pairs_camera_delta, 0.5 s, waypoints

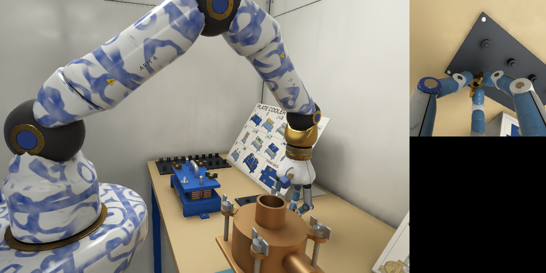R 224 194 611, -2 97 25, -41 -24 88, 14, tips 0 -16 146, 11 6 145, -13 8 146. Base. Camera 1232, 2 -97 -25

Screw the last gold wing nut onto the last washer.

position x=-119 y=-61 z=+20 rotation rx=+0.6 ry=-30.6 rz=-7.5 grip=-14 thumb thumb_x=+0 thumb_y=+4 thumb_z=-2 index index_x=-4 index_y=-2 index_z=-2 middle middle_x=+5 middle_y=-4 middle_z=-3 | base forward=+0 left=+0 turn_left=+0.0
